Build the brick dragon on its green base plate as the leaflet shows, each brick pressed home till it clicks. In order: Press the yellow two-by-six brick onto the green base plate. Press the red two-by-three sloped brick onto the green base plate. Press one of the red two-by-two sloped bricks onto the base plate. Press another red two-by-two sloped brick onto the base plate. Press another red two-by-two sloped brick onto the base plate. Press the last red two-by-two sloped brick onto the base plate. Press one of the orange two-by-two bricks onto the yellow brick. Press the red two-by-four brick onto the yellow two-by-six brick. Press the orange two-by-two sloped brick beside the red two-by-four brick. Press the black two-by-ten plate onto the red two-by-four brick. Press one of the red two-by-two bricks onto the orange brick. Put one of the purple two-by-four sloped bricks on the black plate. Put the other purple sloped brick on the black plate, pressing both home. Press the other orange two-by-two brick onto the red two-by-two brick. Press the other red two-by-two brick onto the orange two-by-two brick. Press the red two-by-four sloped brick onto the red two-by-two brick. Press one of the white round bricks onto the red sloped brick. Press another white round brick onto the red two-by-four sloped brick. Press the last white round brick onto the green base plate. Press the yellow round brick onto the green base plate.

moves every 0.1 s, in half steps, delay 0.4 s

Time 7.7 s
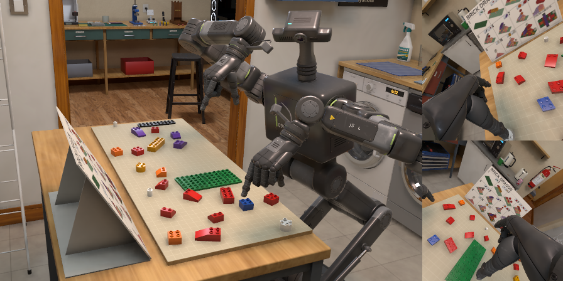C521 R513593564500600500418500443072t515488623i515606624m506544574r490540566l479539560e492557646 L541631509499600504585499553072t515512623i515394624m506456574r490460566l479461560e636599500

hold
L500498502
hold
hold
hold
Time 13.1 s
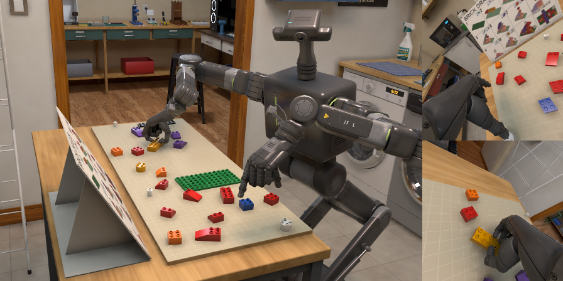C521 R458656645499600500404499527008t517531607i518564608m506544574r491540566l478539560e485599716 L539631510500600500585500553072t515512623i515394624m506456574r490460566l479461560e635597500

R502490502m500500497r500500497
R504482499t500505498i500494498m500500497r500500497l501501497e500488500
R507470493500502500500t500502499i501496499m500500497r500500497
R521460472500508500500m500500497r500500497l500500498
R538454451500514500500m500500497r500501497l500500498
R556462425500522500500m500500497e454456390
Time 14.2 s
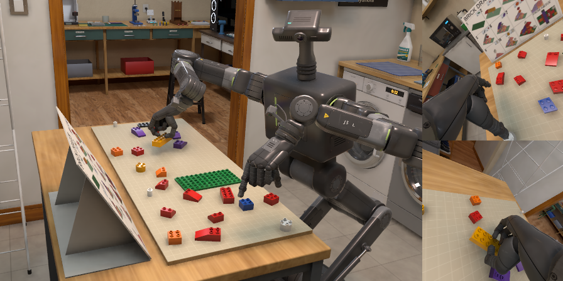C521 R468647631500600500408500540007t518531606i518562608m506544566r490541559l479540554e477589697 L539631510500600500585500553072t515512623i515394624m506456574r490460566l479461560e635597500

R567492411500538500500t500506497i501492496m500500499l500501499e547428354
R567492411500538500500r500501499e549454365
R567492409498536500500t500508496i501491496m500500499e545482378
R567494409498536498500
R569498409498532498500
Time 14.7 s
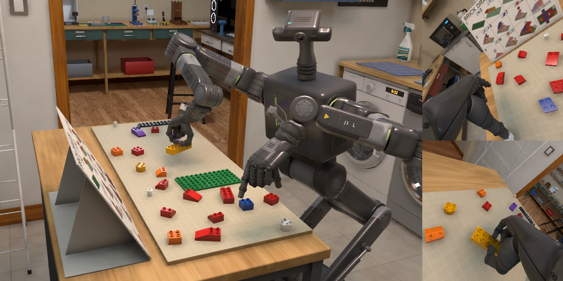C521 R485645608499600501426499567008t518531607i518562608m506545564r490542556l478541551e481568659 L539631509500600500585500553072t515512623i515394624m506456574r490460566l479461560e635597500

R566506413500530498500
R558520425500524500500
R543532444500516500500e519556434
R525534469498508500500e501556461
R510528488498504498500t500507497e493546483 Le498498500
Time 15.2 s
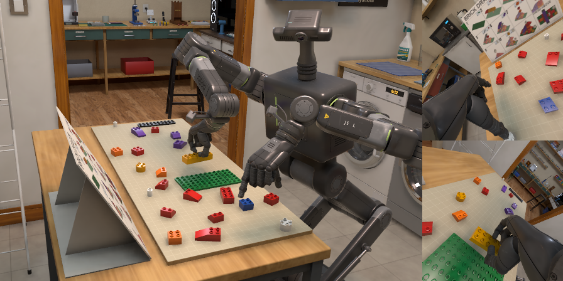C521 R502644585500600500449499586008t517531607i518562608m506545563r490543556l478542551e492569630 L539631509500600500585500553072t515512623i515394624m506456574r490460566l479461560e635597500

R502514500t500504498i501494497e493524495
Rt500503498i501495498m500500501e499508496
Rr500500501l501499501
Rm500500502
Rr500500501
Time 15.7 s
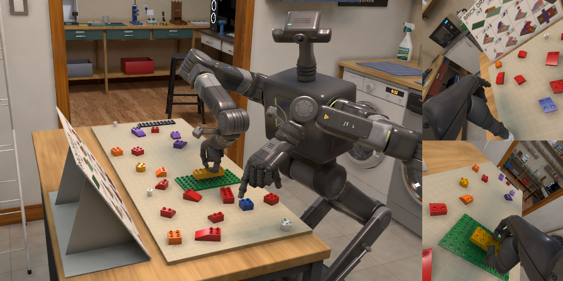C521 R508651576500600500456500590008t517531607i518562608m506545563r490543556l478542551e494579621 L539631509500600500585500553072t515512623i515394624m506456574r490460566l479461560e635597500

hold
hold
R499498504
hold
hold
hold
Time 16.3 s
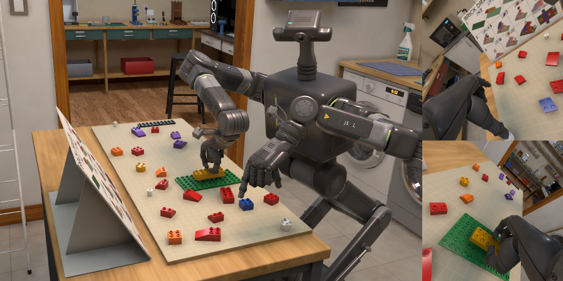C521 R508651576500600500456500590008t517531607i518562608m506545565r490542557l478541552e494579621 L539631509500600500585500553072t515512623i515394624m506456574r490460566l479461560e635597500

R501504504500498502500
R503512504501494504500e499518492
R503512504e495526493
R503506504500498502500e491528497
R499500504e496514499
R499500504
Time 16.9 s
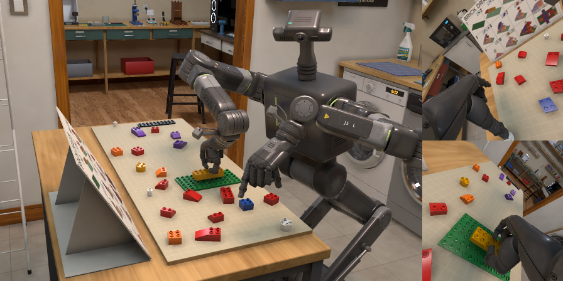C521 R507652577499600500455499589008t517531607i518562608m506545565r490542557l478541552e493579621 L539631509500600500585500553072t515512623i515394624m506456574r490460566l479461560e635597500

R498500502
R500500500t499504498i501494497
R500500502i501493497m500500499
R503500504t500505497i502492496r500500499l500501499
R501502504t500506497r500501499
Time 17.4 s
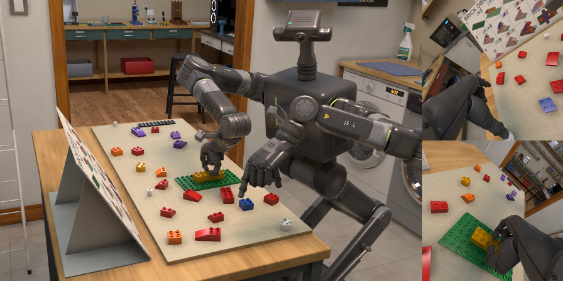C521 R508653577498600501454498589008t518531607i518562608m506545565r490542557l478541552e492584621 L539631509500600500585500553072t515512623i515394624m506456574r490460566l479461560e635597500

R500506502t500507497i502491495m500500499
R498514502500500498500
R498526502
R498534502497500496500
R498540502t500508497i501490497
R499536504
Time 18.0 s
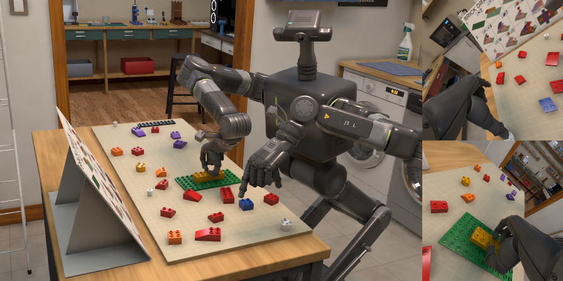C521 R508654577498600501454499589008t518531606i518562607m506545563r490543556l478542551e492584621 L540631509500600500585500553072t515512623i515394624m506456574r490460566l479461560e635597500

hold
hold
R499514504t501504499i501495499e505496495
R499496504t500500501i500499500e508480499
R499486504t500499500i500501500e508476501
R499476504i500500499e510474500
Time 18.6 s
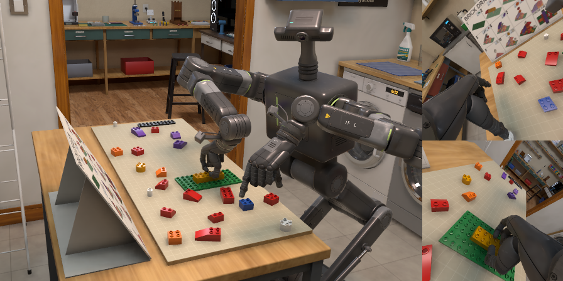C521 R508655576498600499454500589008t518531605i518563606m506545563r490543556l478542551e492585621 L540631510500600500585500553072t515512623i515394624m506456574r490460566l479461560e635597500

R499466504500492500500i500501499e513458506
R495464507500482500500t499497500i499503501m500499503r500499502l500499502e518448509
R482466513500462500500t499496501i499504502m500499507r500498504
R467470520500446500500m500498507r500497504l501498505
R459478523500434500500t500498501m500500506r500499505l500499503
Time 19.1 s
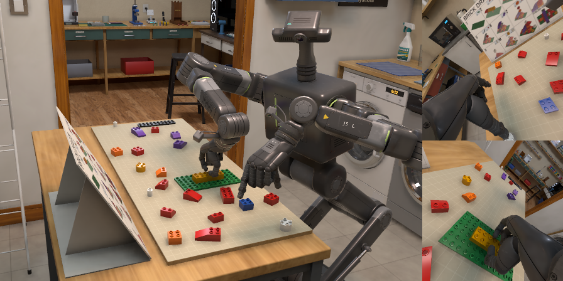C521 R507652577499600500454500589009t518530605i518563605m506545563r490543556l478542551e494578622 L539631509500600500585500553072t515512623i515394624m506456574r490460566l479461560e635597500

R460488525500432500500i500501501m500500504r500499504l500500503
R463494523500430500500m500501503r500500504l500500502
R465496520500430500500i500501500m500500502r500500502 L499498504t500497501i500502501
R467498520500428502500r500500502l500500502e474486570 L492496510500498500500t500492502i500508502
R467500522500428502500e475488576 L477496520500496500500t500489501i500512501
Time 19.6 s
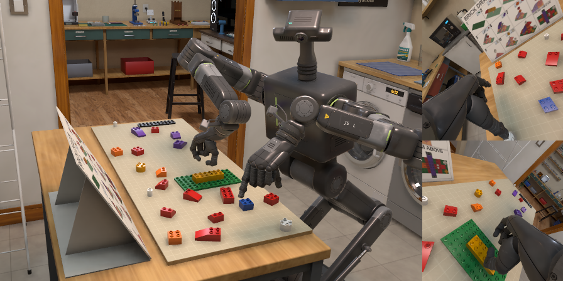C521 R501646580500600499422500563014t517526606i517567607m506543572r490540562l478540556e491570632 L539631509500600500585500553072t515512623i515394624m506456574r490460566l479461560e635597500

R469498520500428500500l501500501 L454506539498488500500t500488500i500511500
R467498520500430500500l501499501 L435520556498478500500t500491498i500507498
R467498520500430500500 L419532569500468500500t500491493i500508490e369482497
R467498522500428500500 L410538575500460500500t500489485i500512482e345482509
R467498522500428500500 L408538575498456500500t501490485i501510485e334486525
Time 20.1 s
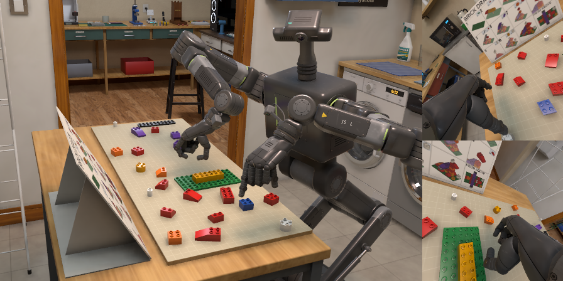C521 R493645584499600500401499513015t517526606i517568607m506543574r490540566l478540559e485567646 L537631511500600501584500554060t515504625i515404627m506456574r490460566l479461560e632597500

R467498520500428500500 L408540577498454500500t501491489i500502492e334494540
R465498522500430500500 L410540577500454500500t500495495i500503498e343502554
R465498522498430500500 L412540577500458500500
R461500523498432500500 L425542568500466500500t500497499i500501499
R461502523500434502500 L441540557498476502500t501493499i501504499m500500497r500500498l500500498
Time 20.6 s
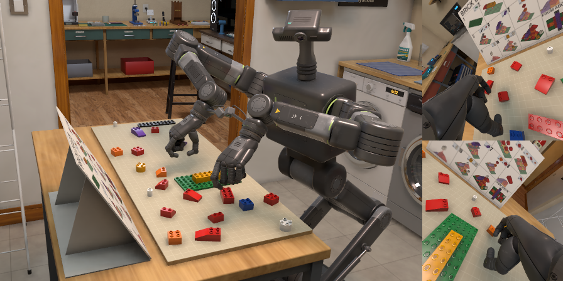C521 R484645589500600500414500449015t517526606i517568607m506543574r490540566l479539560e478572675 L515640528500600500564500577031t516485609i516423608m506456574r490460566l479461560e592593503

R463502521500442502500 L462534539498486502500t500499500i500502500m500500499r500500499l500500499
R469506518500452502500e504518534 L482524524500494502500t500498500i501505500m500500499r500500498l500500499
R478512512500470500500 L497514509t500504501i500499501m500500502r500500501l500500501
R487514506500484500500
L502500500500500500500
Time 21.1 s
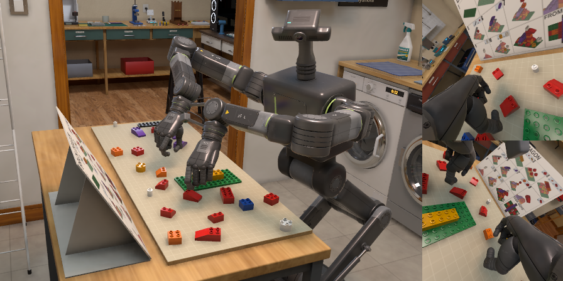C521 R474646595500600500456500410015t517526606i517569607m506543574r490540566l479539560e478580694 L497650545500600499538501592021t517477606i517426607m506456573r490460565l478461559e565597517

L502498500t500501500
hold
R502498500500500502500
hold
R504498499
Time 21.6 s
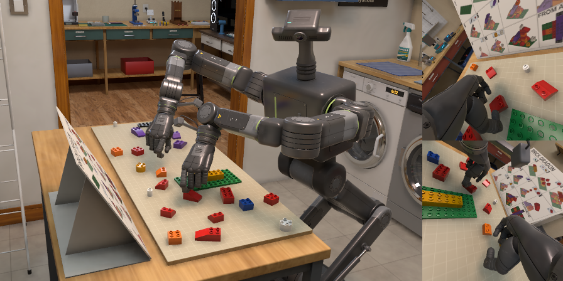C521 R470649597500600500474500403015t517526606i517569607m506543574r490540566l479539560e478583697 L495653547500600500537500593025t517481607i517426608m506456574r490460566l478461560e564598518

hold
hold
hold
R506498497 L504498497
L503498495
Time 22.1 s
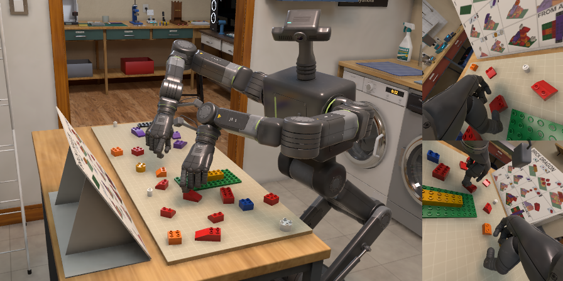C521 R470649597500600500474500403015t517526606i517569607m506543574r490540566l479539560e478582697 L495653547500600500537500593025t517481607i517426608m506456574r490460566l478461560e564598518

hold
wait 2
L504514501
L505530503
L505534503e498514500
L502526502t500498500i500503500
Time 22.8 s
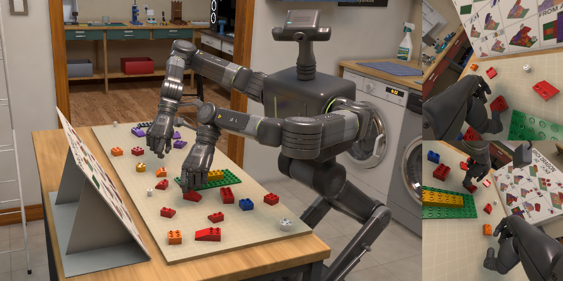C521 R470649597500600500474500403015t517526606i517569607m506543574r490540566l479539560e478582697 L495653546500600500537500593025t517481607i517426608m506456574r490460566l478461560e564598518

L502514502500500502500t500495500i500505500
Li500505500
L504500499i500505500
Lt501497500i501505500
Lt500501500i500501500
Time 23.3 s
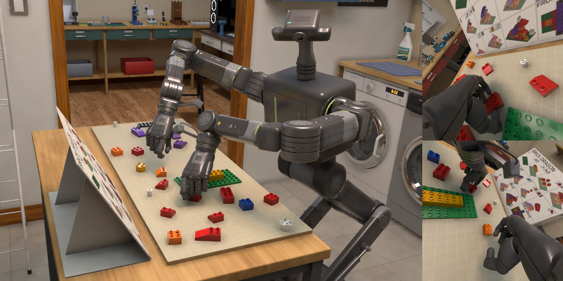C521 R470649597500600500474500403015t517526606i517569607m506543574r490540566l479539560e478582697 L495660547500600500537500593022t517479607i517429608m506456574r490460566l478461560e563601518

L502496500t500498498i501504498m500500499r500500499l501500499
L502494500t500492497i501508496m500500497r500500497l501500497
L502490500t501488496i502511495
L502484502500504500500m500500497r500500497l501500497
L502478502500512500500t501487496i502513495m500500497r500500497
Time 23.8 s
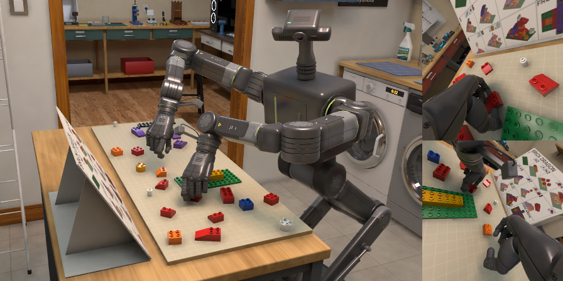C521 R470649597500600500474500403015t517526606i517569607m506543574r490540566l479539560e478582697 L495660547500600500537500593017t517477606i517433608m506456574r490460566l479461559e564601518

L501474506500528500500m500500497r500500497l500500498
L500474512500546500500m500500497r500500497l500500498
L497476519500562500500e534482476
L496480523500574500500m500500497r500499497l500499498e540486473
L496484525500578500500e540496473
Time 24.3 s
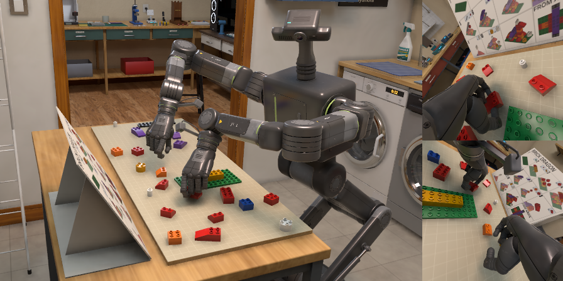C521 R470649597500600500474500403015t517526606i517569607m506543574r490540566l479539560e478582697 L495657547500600500542500591016t517475607i517433608m506456570r490460561l479461555e564600517

L496490525500580500500m500500497l500499498e540502473
L496492525502580500500r499499499e538504475
L496492523502580502500e535506480
L496492523500580502500m500499498r499499499l500499499e528506485
L498494523500580502500
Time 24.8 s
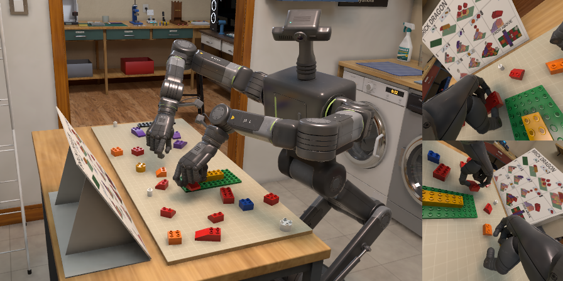C521 R470649597500600500474500403015t517526606i517569607m506543574r490540566l479539560e478583697 L494652553500600499588500548016t517475607i517433608m506456565r491459557l479460552e574597511

L496494525500578500500
R502498500 L496494523500578500500
L494492525500580500500
L496494525500580502500
L495496529500578502500
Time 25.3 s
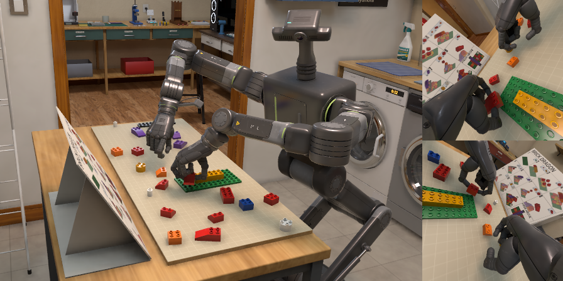C521 R470649597500600500474500403015t517526606i517569607m506543574r490540566l479539560e478582697 L493651559500600500598500483016t517475607i517433608m506455562r490458556l478458551e580599507

L497502529500576500500
L496510525500566500500
L497516519500554502500e464524525
L500518510500536502500
L503518504500518500500
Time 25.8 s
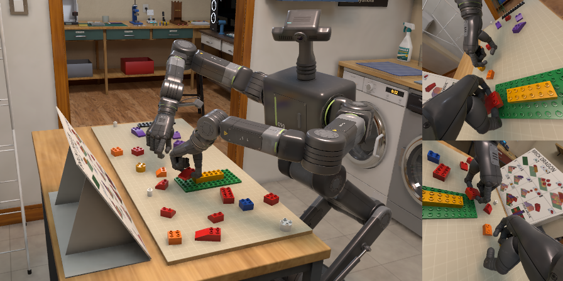C521 R470649597500600500474500403015t517526606i517569607m506543574r490540566l479539560e478582697 L491650565500600500567500426016t517475607i517433608m506455562r490458556l478458551e574605510

L504512501500506500500
hold
hold
hold
L504506501498500500500
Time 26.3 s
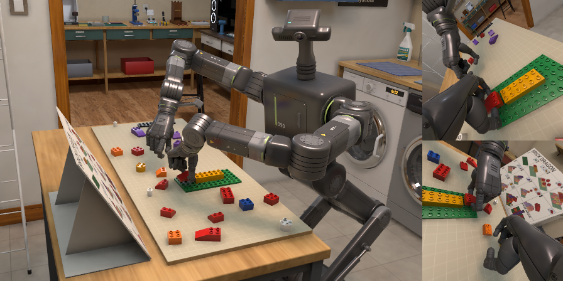C521 R470649597500600500474500403015t517526606i517569607m506543574r490540566l479539560e478582697 L490654568500600500544500410016t517475607i517433608m506455562r490458556l478458551e569609514

L505512503496502501500
L504512501
hold
L506500499
L508498501
L507500503
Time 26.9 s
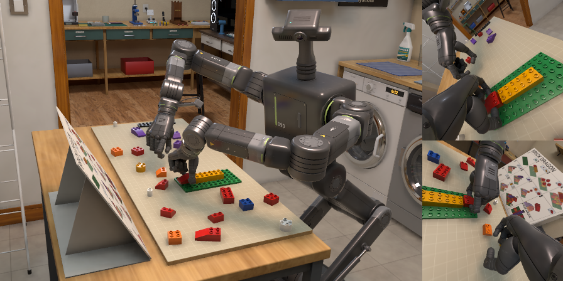C521 R470649597500600500474500403015t517526606i517569607m506543574r490540566l479539560e478582697 L491657568499600499543499410016t517475607i517433608m506455562r490458556l478458551e569611514

L503500504
L498500502
L498500498
L502500498
L504502497
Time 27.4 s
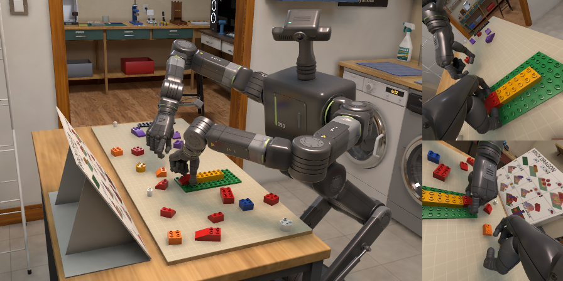C521 R470649597500600500474500403015t517526606i517569607m506543574r490540566l479539560e478582697 L491657569499600498543499410016t517475607i517433608m506455562r490458556l478458551e569611514

L504506499
L504508499
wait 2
L504494499t500494498i501507497
L502480498502500498500t500500501i500501500
L502466498504500499500t500501500i500499500
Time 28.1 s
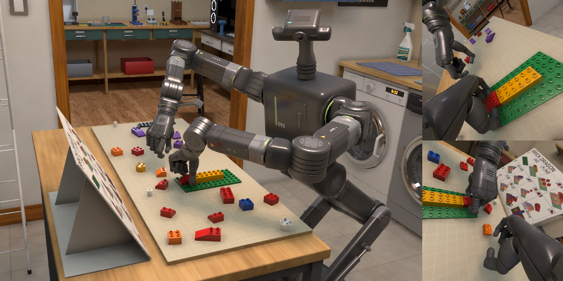C521 R470649597500600500474500403015t517526606i517569607m506543574r490540566l479539560e478582697 L491657569499600499543499410016t517475607i517433608m506455562r490458556l478458551e569611514

L503462493509500503500i500499500
L506480477524500512500
L506500464540500519500e552558473
L504514467533498516500
L503518485i500501499
L502524500504500501500i500502499
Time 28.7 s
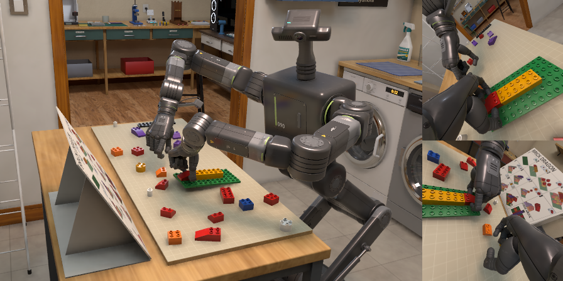C521 R470649597500600500474500403015t517526606i517569607m506543574r490540566l479539560e478582697 L491653568499600501543501410018t517476607i517431608m506455562r490458556l478458551e569610513

L503532504
L502532502
L502530502t499500500
L502532502
hold
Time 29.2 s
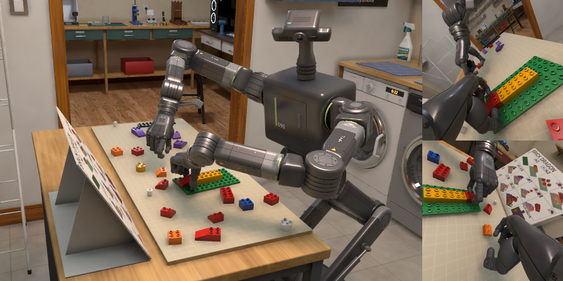C521 R470649597500600500474500403015t517526606i517569607m506543574r490540566l479539560e478582697 L491657564490597521543523413018t517476607i517431608m506455562r490458556l478458551e577621510

Li500503500
hold
hold
L502506502504500501500
L502486502504498501500t499501502
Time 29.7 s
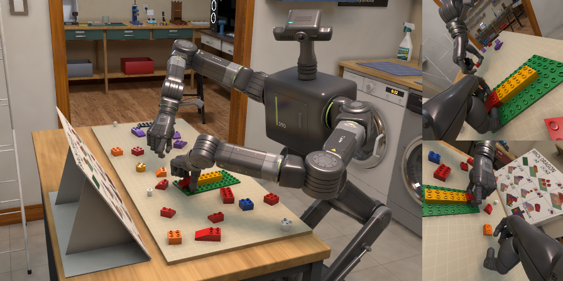C521 R471649597499600500474500403015t517526606i517569607m506543574r490540566l479539560e478582696 L491657564490598519543522412018t517476606i517431608m506455562r490458556l478458551e577620510

L502476502506492501500e511490492
L504472497505488503500i501503499
L507480481502488502500i500502499
L506492464500488502500
L505504469t501499499
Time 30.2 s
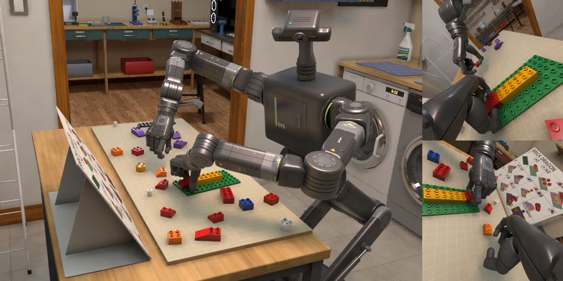C521 R470649596500600500474500403015t517526606i517569607m506543574r490540566l479539560e478583696 L491656564490598520545522413018t517477608i517432608m506455562r490458556l478458551e577619509

L503514485i500501499
L502524498
L500532500
L500534502500500500500t500498499
L501536504i500501500
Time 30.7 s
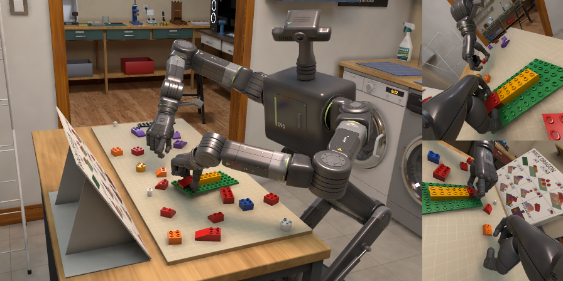C521 R470649597500600500474500403015t517526606i517569607m506543574r490540566l479539560e478582697 L491655559487597519551523417018t517477608i517433608m506455562r490458556l478458551e581619507

L501538504t499499500
hold
hold
Lt499501501
Li500503499
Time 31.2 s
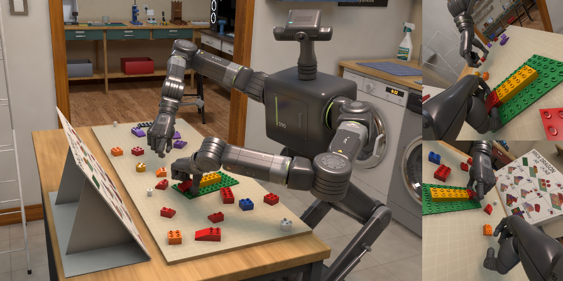C521 R471648597499600500474500403015t517526606i517569607m506543574r490540566l479539560e478582696 L491657558487597518552522417017t517475606i517431608m506455562r490458556l478458551e581620508

L501522504
L503498504506498501500t499501502e508500497
L502482502506496501500e511490494
L502472502507490503500
L507474493505488503500i500502500
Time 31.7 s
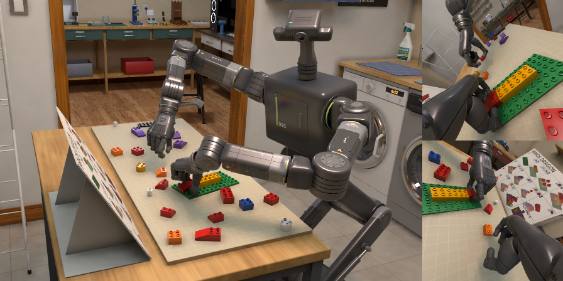C521 R471649597499600500474500403015t517526606i517569607m506543574r490540566l479539560e478583696 L491657558488598517552521417017t517475606i517431608m506455562r490458556l478458551e581620508

L512484474502488502500
L512498465500490500500
L506508477
L503520493t500499499
L500530502
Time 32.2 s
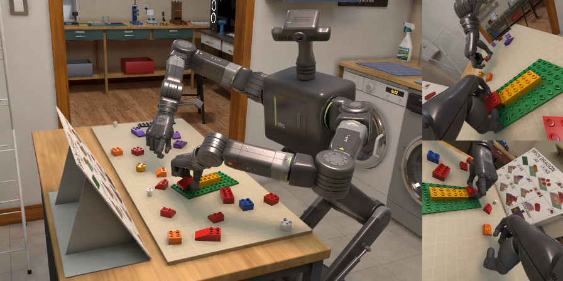C521 R470648597500600500474500403015t517526606i517569607m506543574r490540566l479539560e478582697 L492653556486597519558523422018t517477608i517433608m506455562r490458556l478458551e584617506

L501534504t501499499
L500532502i500501499
L501534504i500502499
hold
Lt500500502m500501512r500502510l501503508
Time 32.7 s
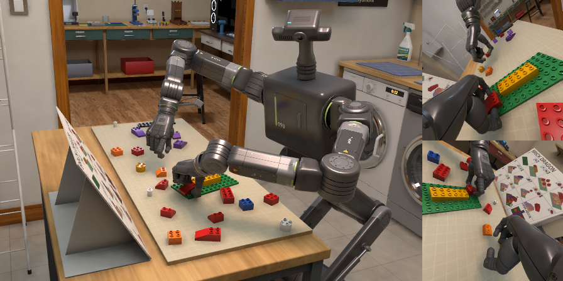C521 R470648597499600500474500403015t517526606i517569607m506543574r490540566l479539560e478582697 L492657553485597518560523423017t517476606i517432608m506455562r490458556l478458551e586620505

Lt500498502i501507498m500501510r500501508l501502507
Lt500495502i501510497m500500504r500500503l501500503
L501524506t500495501i501508497m500500497r500500498l500500498
L501512504t500499500i500503499m500500498l500500498
L502498500500500500500t500501500i500499500r500501500l500501500
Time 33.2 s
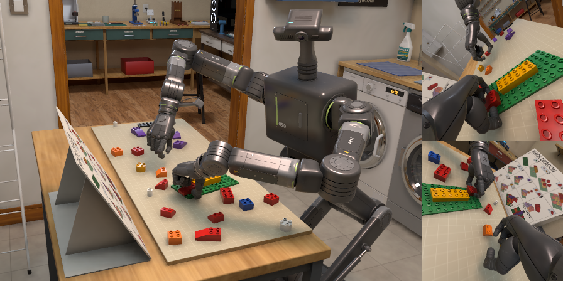C521 R471649596499600500474500403015t517526606i517569607m506543574r490540566l479539560e478582696 L492658553485597517560523423016t517474603i517429608m506457569r490460562l479461555e586620506

L502494500t500502500i500499500
L502492500t500503501i500498500
L504492499500500502500t501503501i500498500e502492498
L504490499t499504501i499496500m500500501r500500501l500500501
L502484500t499504502m500500503r500500502l500500502
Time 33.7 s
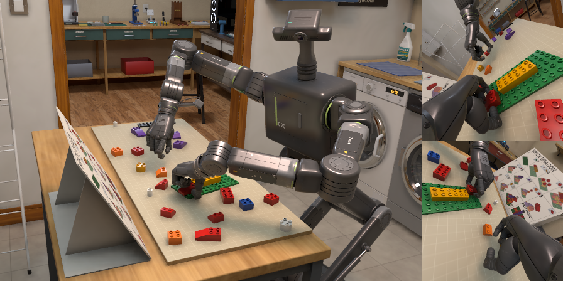C521 R470649597500600500474500403015t517526606i517569607m506543574r490540566l479539560e478582696 L492658553486598517560522423017t517474602i517429608m506456569r490460562l478461556e586620505

L500474502498500500500t500503502i500499500m500500504
L500470502493500495500r500500502l501500502
L501470504488500490500t499501501i500501499m500500502
L499472504481500483500r500499502
L497474505476502480500l500500501
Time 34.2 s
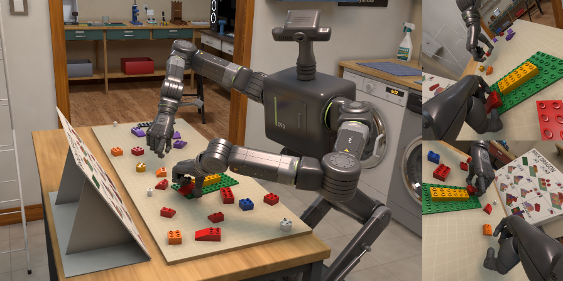C521 R470649597500600500474500403015t517526606i517569607m506543574r490540566l479539560e478582697 L492655552485597517560522423024t517479605i516424608m506456572r490460564l478461558e586618505

L496486503479502483500
L498498500486500490500
hold
hold
hold
